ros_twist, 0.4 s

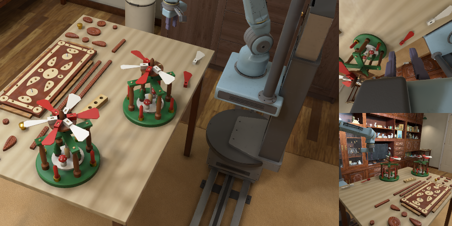R 411 314 252, 1 0 -100, -42 -91 0, 28. Base. Camera -42 1715 1163, 20 -69 -69, -93 -35 8

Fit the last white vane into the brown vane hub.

twist: {linear: {x: -0.036, y: -0.048, z: -0.161}, angular: {x: 0.00, y: 0.00, z: 1.25}}
gripper: {position: 0.028}
cmd_vel: {linear: {x: 0.000, y: -0.001}, angular: {z: 0.000}}
